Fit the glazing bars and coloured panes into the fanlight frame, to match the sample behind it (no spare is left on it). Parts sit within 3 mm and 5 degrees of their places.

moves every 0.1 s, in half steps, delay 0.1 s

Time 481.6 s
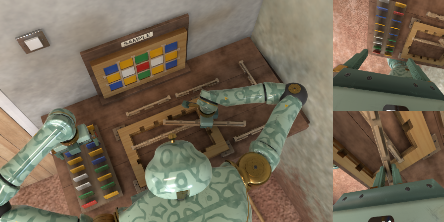C566 R530833378501600500497500600019e600764380 L423773334500600499592501538110e379734279

R389498423500454502500
R398502428500458502500
R412506439500464502500
R441512460498476502500
R468518477498488502500
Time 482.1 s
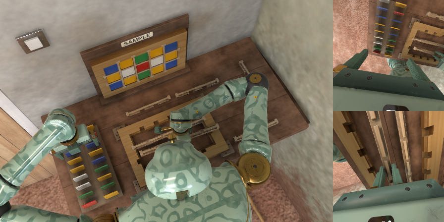C566 R507834362500600501464500593019e572765389 L423773334500600499592500538110e379734279

R489522492
R497522495500498500500
R500516500
R500510500
hold
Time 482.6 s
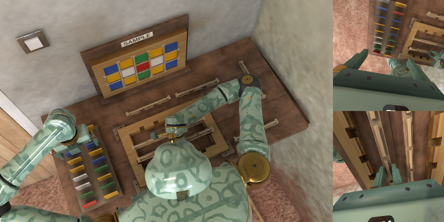C566 R506839361500600500462500593019e570768389 L423773334500600499592500538110e379734279

hold
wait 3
R498502498
R498504498
R498506498
R498508498
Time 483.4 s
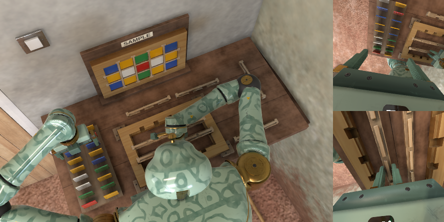C566 R505840361500600500462500593019e570769389 L423773334500600499592500538110e379734279

R498510498
R500510500
R500510500
R500510498
R500510498
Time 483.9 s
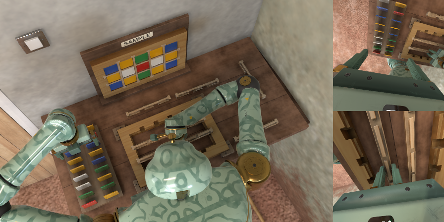C566 R505843361500600500462500593019e569771389 L423773334500600499592500538110e379734279

R500510500
R500510500
R500510500
R500510498
R500508498
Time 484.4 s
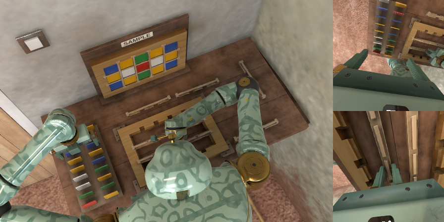C566 R505846361500600500462500593019e569773389 L423773334500600499592500538110e379734279

R500506498
hold
hold
R500500500500500500513
hold
hold
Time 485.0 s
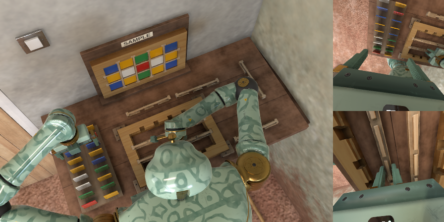C566 R505846361501600501462500593032e568773389 L423773334500600499592500538110e379734279

R500500498
hold
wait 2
R500488500
R500474502
R496456507
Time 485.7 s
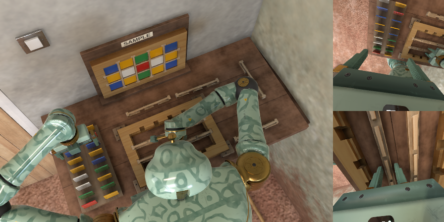C566 R505844361501600500462500593032e568772389 L423773334500600499592500538110e379734279

R490446518500500500504
R475452544
R459468571
R447480591
R441488600
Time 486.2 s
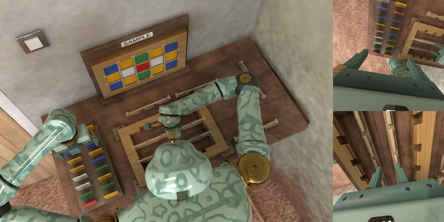C566 R497834375501600500462500593036e566764389 L423773334500600499592500538110e379734279

R438490604
R438492606
R438492606502498502500
R441494600
R453504582
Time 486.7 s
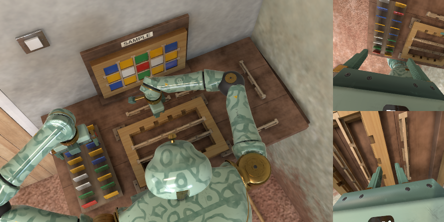C566 R482832402501600499462501592036e551763389 L423773334500600499592501538110e379734279

R465516560
R481522535
R491520515
R500514502
hold
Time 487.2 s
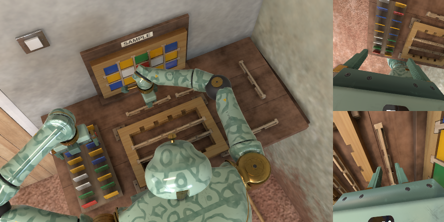C566 R477836411500600500461500592036e543766387 L423773334500600499592500538110e379734279

hold
hold
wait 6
R500512500
R500526500
R500540498
